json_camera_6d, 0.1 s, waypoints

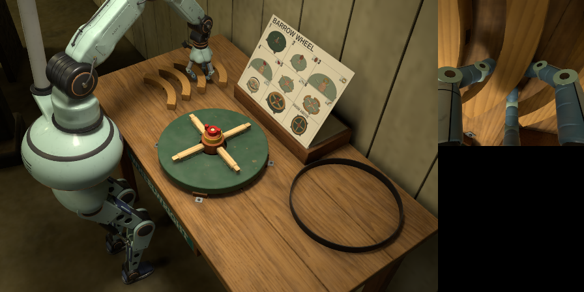R -73 -298 1911, 0 69 73, 93 -26 25, 35, tips 0 -30 147, 18 13 145, -19 13 145. Base. Camera 1207, 0 -69 -73
{"arm": {"position": [-0.073, -0.298, 1.911], "rotation": [-0.356, -0.679, 0.642, 0.934, -0.257, 0.247], "gripper": 0.035, "thumb": [0.000, -0.030, 0.147], "index": [0.018, 0.013, 0.145], "middle": [-0.019, 0.013, 0.145]}, "base": [0.000, 0.000, 0.000]}

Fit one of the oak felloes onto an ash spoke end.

{"arm": {"position": [-0.061, -0.315, 1.868], "rotation": [-0.355, -0.683, 0.639, 0.935, -0.262, 0.240], "gripper": 0.020, "thumb": [0.000, -0.018, 0.142], "index": [0.016, 0.003, 0.142], "middle": [-0.018, 0.004, 0.143]}, "base": [0.000, 0.000, 0.000]}
